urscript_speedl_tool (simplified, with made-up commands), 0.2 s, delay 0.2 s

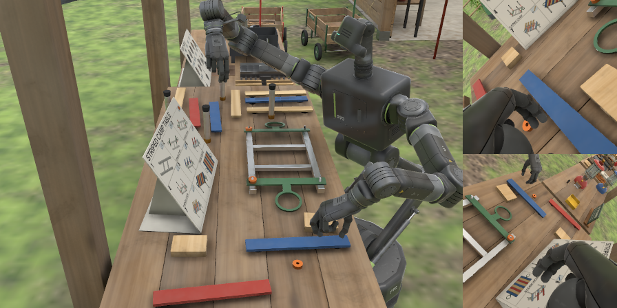R -42 578 1531, -4 99 10, 20 10 -97, 42, tips 15 18 124, 24 75 125, 6 75 125, -10 41 66, -22 39 59. L 264 833 991, 0 100 0, 98 0 -22, 42, tips 15 -19 124, 24 -75 125, 7 -75 125, -10 -41 66, -22 -39 59. Base. Camera 1717, -1 51 86, 100 1 0

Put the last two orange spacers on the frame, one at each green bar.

right: speedl(in_tool([-0.155, -0.126, 0.207, -0.14, 0.02, -0.38]), a=5)
right: rq_move(143)
right: set_thumb([0.000, 0.000, 0.000])
right: set_index([0.000, 0.000, 0.000])
right: set_middle([0.000, 0.000, 0.000])
right: set_ring([0.000, 0.000, 0.000])
right: set_little([0.000, 0.000, 0.000])
left: speedl(in_tool([-0.080, -0.101, 0.040, -0.01, -0.03, -0.03]), a=5)
left: rq_move(146)
left: set_thumb([0.000, 0.000, 0.000])
left: set_index([0.000, 0.000, 0.000])
left: set_middle([0.000, 0.000, 0.000])
left: set_ring([0.000, 0.000, 0.000])
left: set_little([0.000, 0.000, 0.000])
set_base([0.000, 0.000, 0.00])
